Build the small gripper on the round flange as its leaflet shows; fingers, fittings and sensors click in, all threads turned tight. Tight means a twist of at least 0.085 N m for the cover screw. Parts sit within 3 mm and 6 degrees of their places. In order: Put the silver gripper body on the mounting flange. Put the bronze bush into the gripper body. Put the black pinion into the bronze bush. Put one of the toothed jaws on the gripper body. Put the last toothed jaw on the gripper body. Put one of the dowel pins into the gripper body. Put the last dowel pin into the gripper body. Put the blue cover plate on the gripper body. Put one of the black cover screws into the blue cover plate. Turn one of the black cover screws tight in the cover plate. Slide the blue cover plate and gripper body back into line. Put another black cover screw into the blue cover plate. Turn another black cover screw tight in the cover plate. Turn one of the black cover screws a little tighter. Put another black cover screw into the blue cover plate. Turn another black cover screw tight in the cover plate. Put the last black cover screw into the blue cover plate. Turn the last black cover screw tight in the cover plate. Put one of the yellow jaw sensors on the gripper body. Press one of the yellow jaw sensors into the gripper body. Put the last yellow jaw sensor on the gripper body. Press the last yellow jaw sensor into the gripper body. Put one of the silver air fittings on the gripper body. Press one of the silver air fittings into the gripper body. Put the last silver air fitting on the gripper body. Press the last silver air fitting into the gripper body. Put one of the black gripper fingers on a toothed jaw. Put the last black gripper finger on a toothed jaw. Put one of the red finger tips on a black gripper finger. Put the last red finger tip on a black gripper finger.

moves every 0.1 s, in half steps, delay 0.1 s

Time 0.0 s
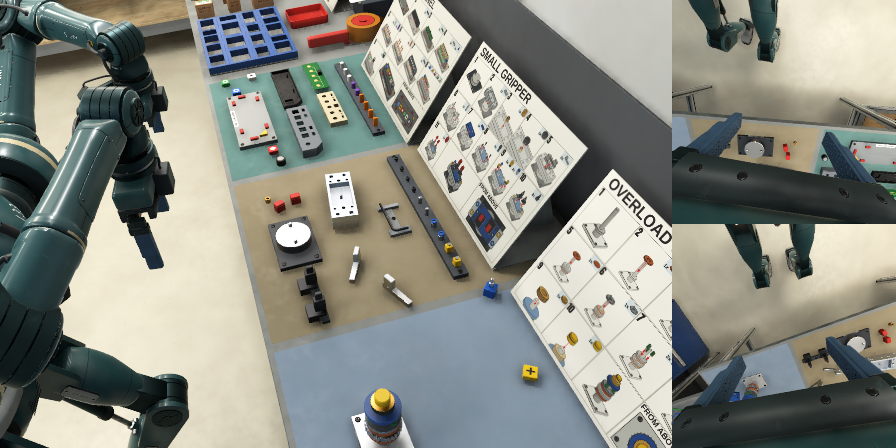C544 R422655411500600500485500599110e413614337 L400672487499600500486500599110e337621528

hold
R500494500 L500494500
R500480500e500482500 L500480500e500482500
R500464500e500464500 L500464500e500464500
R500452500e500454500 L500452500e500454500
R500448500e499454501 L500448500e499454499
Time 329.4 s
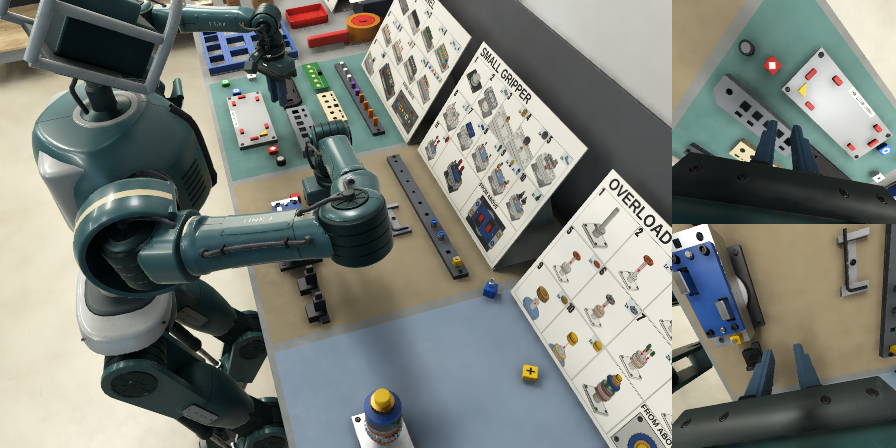C544 R490709464499600500596501527027e497637390 L447709581500600500427501569020e372650585

R605520489
R605520489
R607518491
R605518489499498499500
R605518489
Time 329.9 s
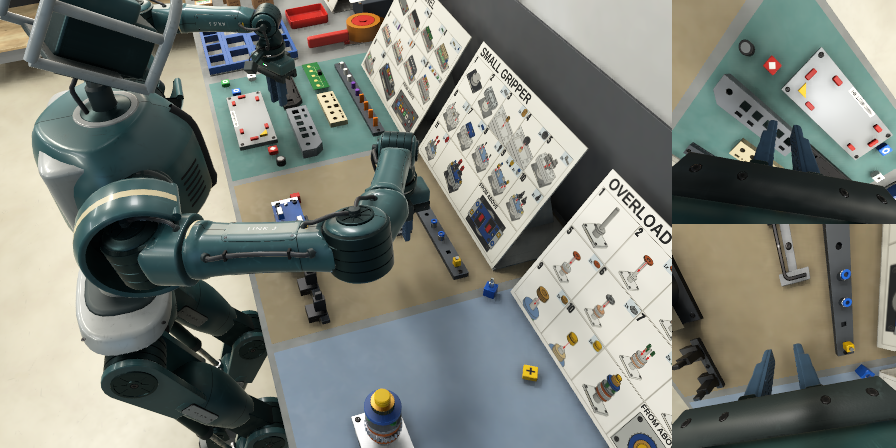C544 R519714461499600500596501528027e498643390 L447709581500600500427501569020e372650585

R604520490
R600518492
R580514493
R555510496
R528504499
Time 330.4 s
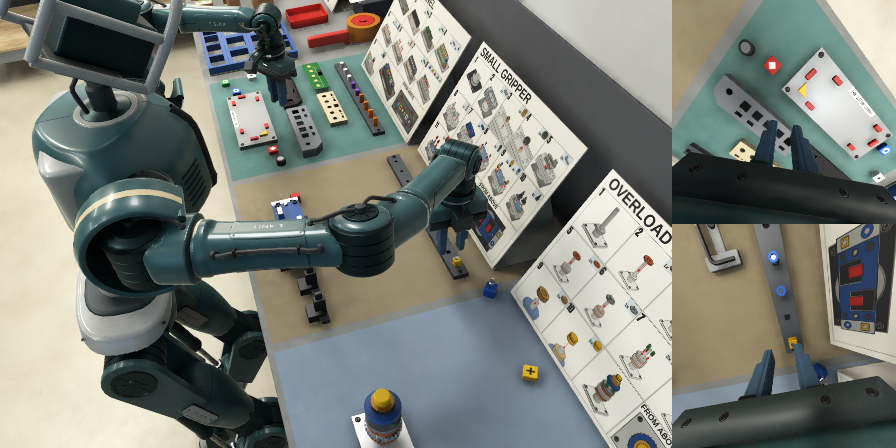C544 R541719459499600500596501528027e498649399 L447709581500600500427501569020e372650585

hold
R501500501
hold
R501502501
R500518503501498499500
R499534501
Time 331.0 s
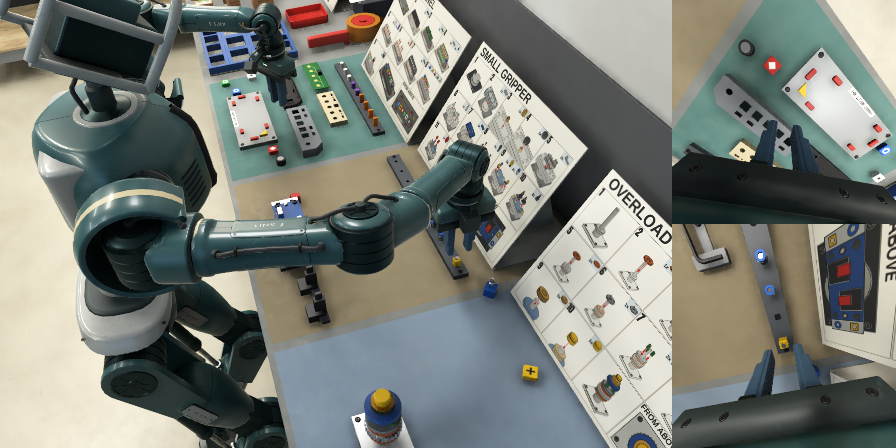C544 R543720460500600501596500528027e498650400 L447709581500600500427501569020e372650585

R500540500
R500534500
R499520501
R499508501
hold
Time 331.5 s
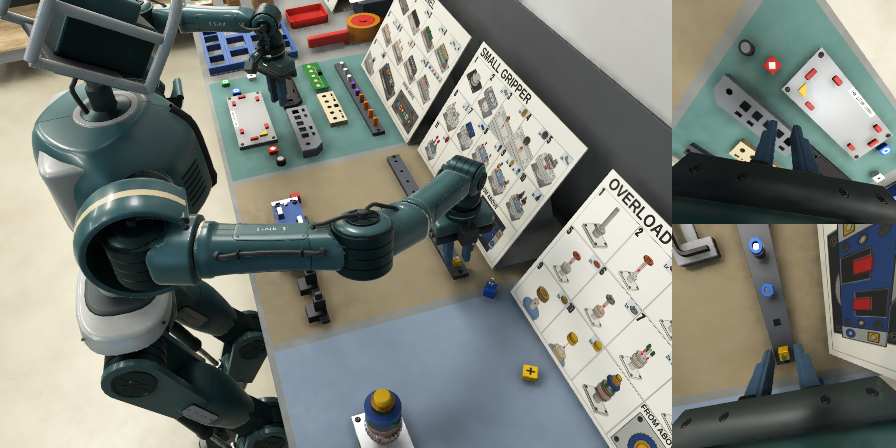C544 R542727460500600501596500529027e498653401 L447709581500600500427501569020e372650585

hold
R500500500500500500473
hold
hold
hold
hold
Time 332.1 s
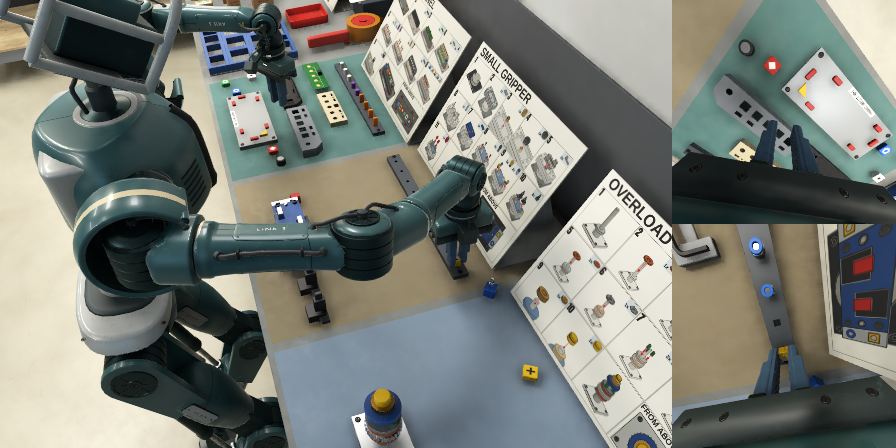C544 R542727460500600501596500529012e498653401 L447709581500600500427501569020e372650585

hold
R499476501
R491450502
R468434512e501456486
R445434522e499454484
R422448532e499462490
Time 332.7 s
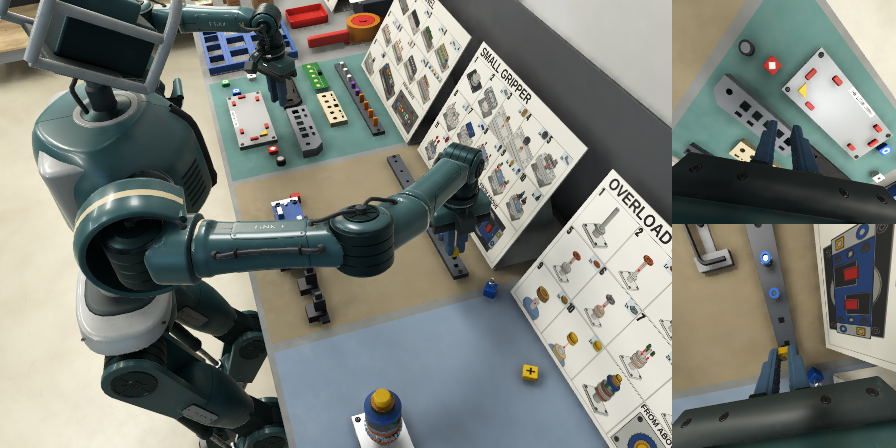C544 R538717461500600501596499529012e498645398 L447709581500600499427501569020e372650585

R409466539e498470494
R403478538e497474500
R401482540
R400486541
R400484541
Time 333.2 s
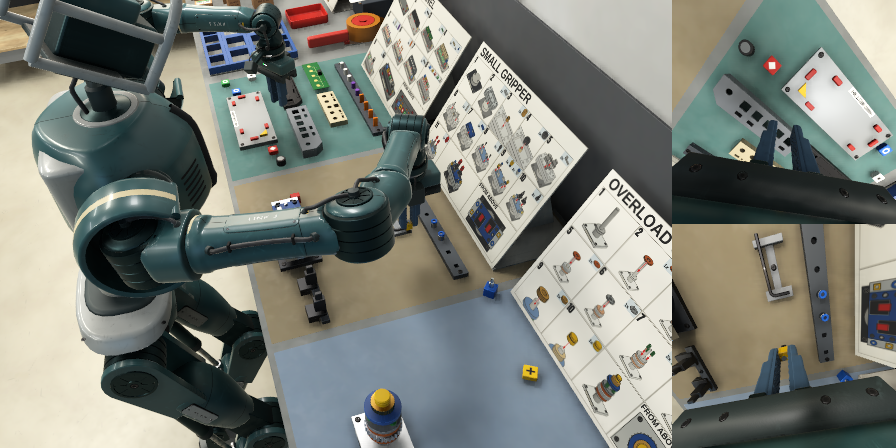C544 R514709471501600500596499529012e498639398 L447709581500600499427501569020e372650585

R400484541
R401484540
R400484541
R400484541
R400486541
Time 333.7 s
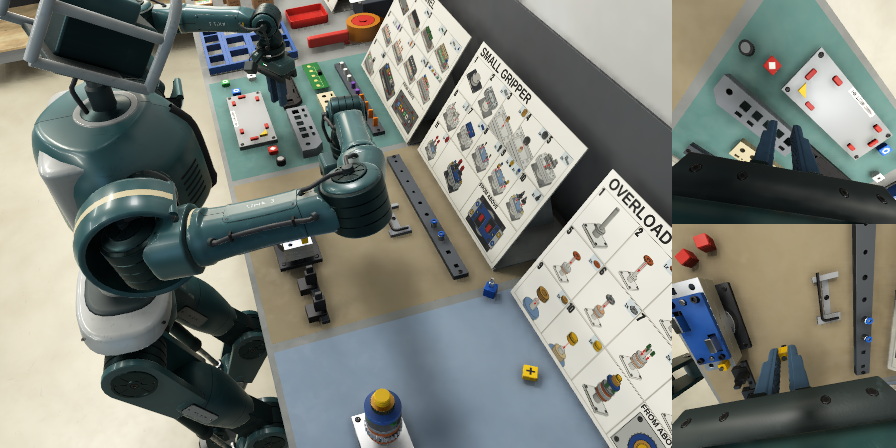C544 R487705481500600500596500529012e496635409 L447709581500600500427501569020e372650585

R400486541e487482557
R401490540e482484564
R401496540501502501500e479490567
R404506540e476496569
R414518536
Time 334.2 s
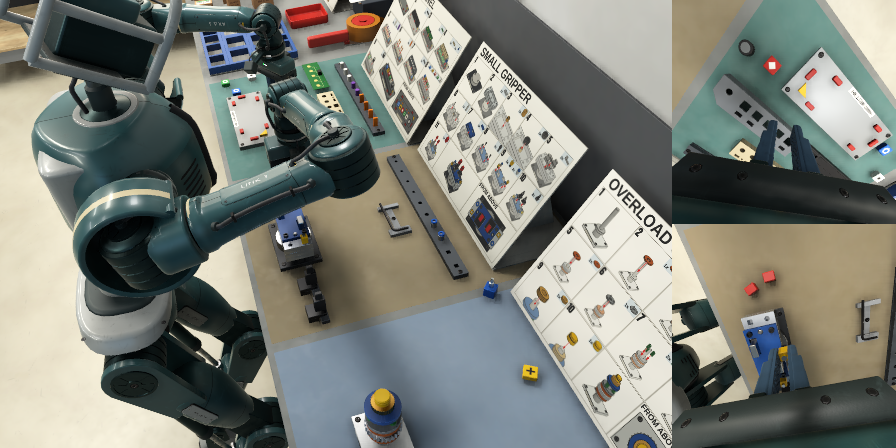C544 R460702492500600500596500528012e491631426 L447709581500600500427501569020e372650585

R445534522
R478542509
R499528501
R501512499
hold
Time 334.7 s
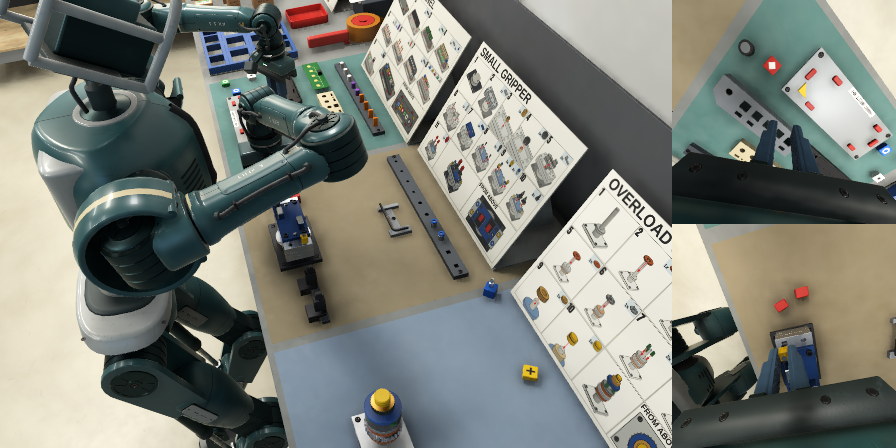C544 R451710496499600501596500528012e489635433 L447709581500600500427500569020e372650585

R500500500
hold
R500502500
R500506500
R500512500
R500518500
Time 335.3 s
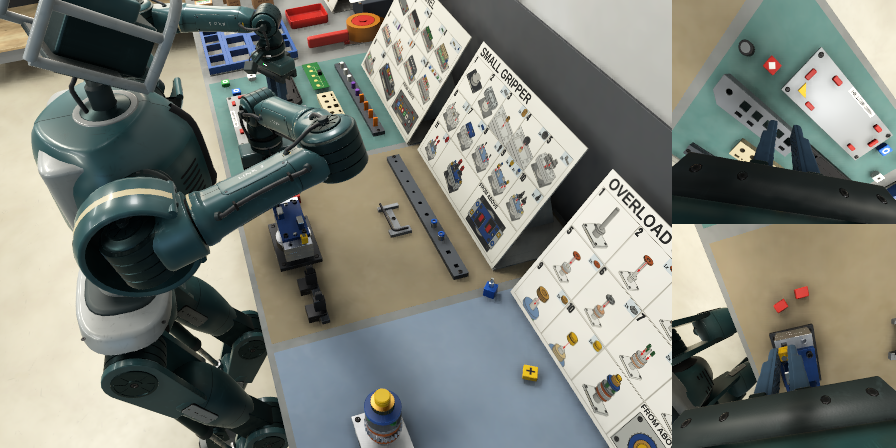C544 R451711496499600501596500528012e489635433 L447709581500600500427501569020e372650585

R500520500
R500520500
R500514500
hold
hold
R500504500500500500510
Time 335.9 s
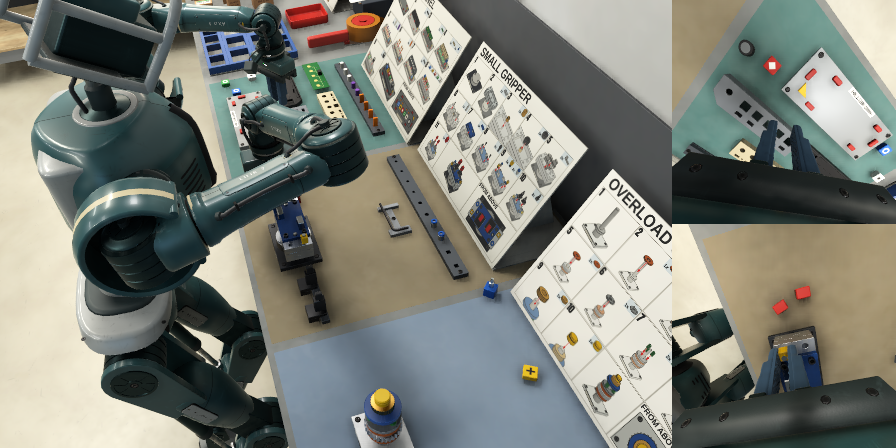C544 R451714496500600501596500528012e489637434 L447709581500600500427501569020e372650585

R500504500500500500506
hold
hold
R500496500
R500484500
